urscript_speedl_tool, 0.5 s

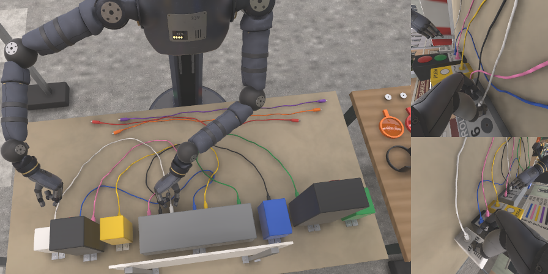R -508 1163 237, -16 63 -76, 92 38 12, 11, tips 15 28 124, 15 65 126, 6 43 74, -10 40 66, -21 39 59. L -100 1227 249, 19 67 -71, 98 -14 13, 11, tips 15 -28 124, 15 -66 125, 6 -44 74, -10 -40 66, -21 -39 59. Base. Camera 1274, 2 92 39, 100 -2 0

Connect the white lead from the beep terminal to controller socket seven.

speedl(in_tool([0.000, 0.000, 0.000, 0.00, 0.00, 0.00]), a=5) # right
rq_move(226) # right
set_thumb([0.000, 0.000, 0.000]) # right
set_index([0.000, 0.000, 0.000]) # right
set_middle([0.000, 0.000, 0.000]) # right
set_ring([0.000, 0.000, 0.000]) # right
set_little([0.000, 0.000, 0.000]) # right
speedl(in_tool([0.000, 0.000, 0.000, 0.00, 0.00, 0.00]), a=5) # left
rq_move(255) # left
set_thumb([0.003, -0.019, -0.002]) # left
set_index([0.003, 0.025, -0.004]) # left
set_middle([0.000, 0.000, -0.004]) # left
set_ring([0.000, 0.000, -0.003]) # left
set_little([0.001, 0.000, -0.004]) # left
set_base([0.000, 0.000, 0.000])
